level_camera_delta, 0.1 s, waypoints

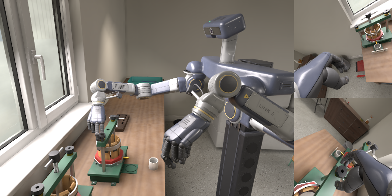R -212 466 848, 0 100 0, 9 0 -100, 52, tips 15 13 124, 23 81 125, 6 81 126, -10 40 66, -21 39 60. L 85 332 465, 0 100 0, 93 0 37, 16, tips 15 -31 125, 24 -63 125, 6 -63 125, -10 -41 66, -21 -39 60. Base. Camera 735, 0 31 95, 100 -1 0

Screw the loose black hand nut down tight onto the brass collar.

R501500500500485500499t500500500i500500501m500500500r500501499l500500500 L501500499500500500501t500499500i500500500m500498500r500500500l500500500 B500500500
